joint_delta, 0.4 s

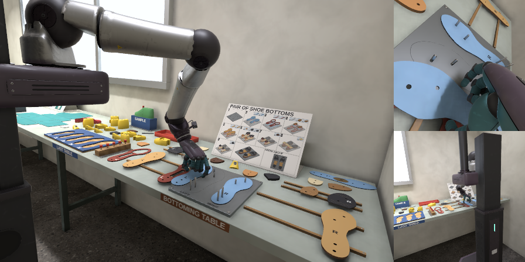R joints 44 95 49 95 59 -80 -27, 478 -125 18, 0 3 -100, 5 -100 -3, 41, tips 15 8 117, 15 86 118, 6 43 74, -10 41 66, -22 39 60. Torso joints 853. Base. Camera -170 -615 378, 77 59 -23, 62 -78 7

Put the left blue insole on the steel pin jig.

R499505496496497504501487t502508490i501490490m500500500r500499500l500500500 B500500500
